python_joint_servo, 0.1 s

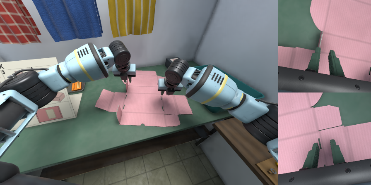R joints 108 21 -72 88 56 -91 56, 634 -93 835, 37 0 -93, 7 -100 3, 28. L joints 117 26 -76 83 64 -88 59, 667 137 883, 39 1 -92, 7 -100 2, 20. Torso joints 316. Base. Head 7 44. Camera 224 10 1220, 71 9 -70, 13 -99 0
right.servo_j([1.880, 0.373, -1.249, 1.527, 0.971, -1.589, 0.969])
right.gripper.move(0.028)
left.servo_j([2.041, 0.446, -1.329, 1.444, 1.117, -1.528, 1.028])
left.gripper.move(0.020)
torso.move(0.316)
base.move(0.000, 0.000, 0.000)
head.move(0.129, 0.768)

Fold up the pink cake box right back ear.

right.servo_j([1.891, 0.408, -1.237, 1.415, 0.982, -1.536, 0.835])
right.gripper.move(0.016)
left.servo_j([2.008, 0.484, -1.346, 1.628, 1.089, -1.582, 1.159])
left.gripper.move(0.047)
